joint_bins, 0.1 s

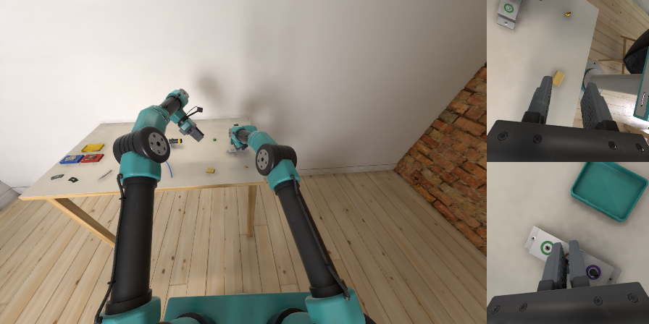R joints -15 74 44 -7 35 -24, 905 10 43, 45 36 -82, 63 -78 1, 8. L joints -1 58 39 20 94 -72, 775 203 209, -17 -64 -75, -93 -14 34, 40. Camera 53 -3 687, 74 -2 -68, -3 -100 0

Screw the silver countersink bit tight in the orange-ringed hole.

127 126 137 109 119 158 0 128 128 128 128 128 128 110
